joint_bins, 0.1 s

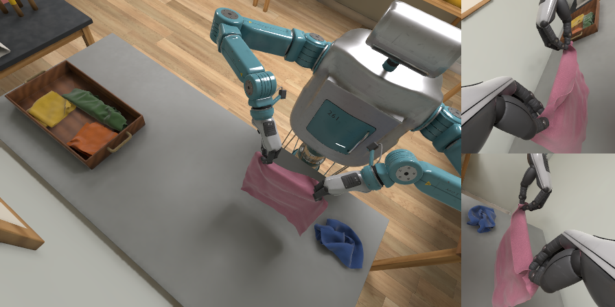R joints 113 59 -94 120 97 -53 7, 447 -150 1119, 5 7 -100, 57 82 9, 0, tips 15 43 122, 21 56 124, 4 55 124. L joints 111 40 -91 122 75 -60 47, 448 51 1118, 6 -6 -100, -74 67 -8, 0, tips 16 -41 122, 21 -55 124, 4 -55 124. Torso joints 330. Base. Camera 856 -88 1792, -45 -20 -87, -58 80 12

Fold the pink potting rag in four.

126 129 127 131 124 129 131 0 128 128 128 128 128 128 128 128 128 124 128 126 132 120 129 133 0 128 128 128 128 128 128 128 128 128 128 128 128 128
